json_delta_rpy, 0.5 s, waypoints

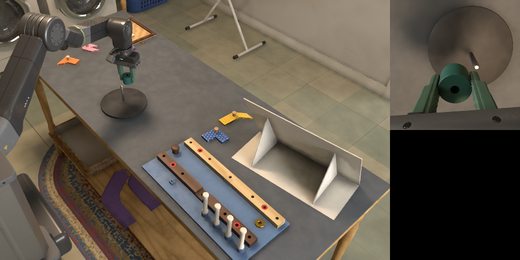R 384 -650 149, 0 0 -100, 87 50 0, 39. Camera -813 -10 1128, 56 -46 -69, -64 -77 0

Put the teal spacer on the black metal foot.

{"arm": {"position": {"x": 25.5, "y": 12.8, "z": -7.8}, "rotation": {"roll": 0.2, "pitch": 0.1, "yaw": 0.0}, "grip": 0.26}}
